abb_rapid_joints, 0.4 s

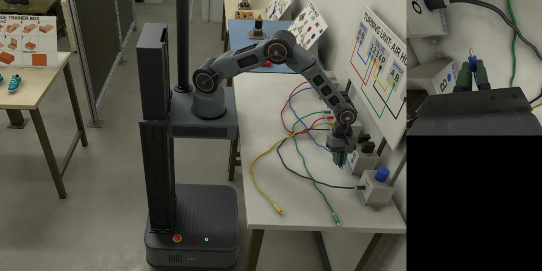R joints 23 49 84 -21 39 77, 565 -254 930, 8 -27 -96, -99 -11 -5, 14. Torso joints 568. Base. Camera 38 -1249 1843, 0 77 -63, 100 2 3
MoveAbsJ [22.5,48.7,84.0,-20.6,38.8,77.0], vmax, fine, tool0;
g_MoveTo 13.5;
Set_torso [568.1];
Set_base [0.0,0.0,0.0];

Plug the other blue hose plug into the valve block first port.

MoveAbsJ [15.1,40.6,96.4,-21.3,33.1,69.2], vmax, fine, tool0;
g_MoveTo 0.0;
Set_base [0.1,0.0,0.0];
